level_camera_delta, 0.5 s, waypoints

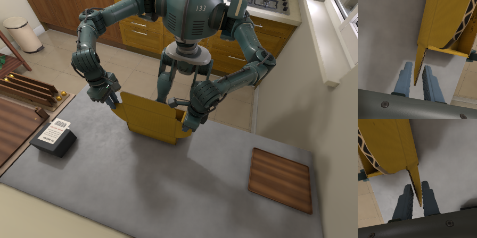R -218 555 432, 18 98 -1, -31 4 -95, 16. L 73 553 340, -16 98 8, 30 -3 95, 20. Base. Camera 762, 7 83 56, 100 -8 0

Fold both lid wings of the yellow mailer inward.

R501500501498502501484 L500500501499498500481 B500500500
